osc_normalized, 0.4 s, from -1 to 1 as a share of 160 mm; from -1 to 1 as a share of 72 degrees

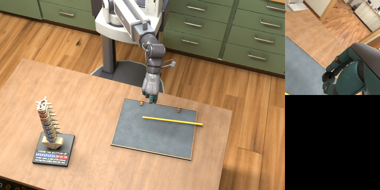R 579 353 230, 0 -1 -100, 99 16 0, 20, tips 15 29 122, 24 63 123, 6 64 123, -8 28 64, -17 31 57. Base. Camera 1570 564 1615, -58 -15 -80, -29 96 3

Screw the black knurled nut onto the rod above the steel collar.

[0.294, -0.442, 0.255, 0.000, -0.003, 0.114, 0.88, 0.000, 0.000, 0.000, 0.000, 0.000, 0.000, 0.000, 0.000, 0.000, 0.000, 0.000, 0.000, 0.000, 0.000, 0.000, 0.000, 0.000, 0.000]
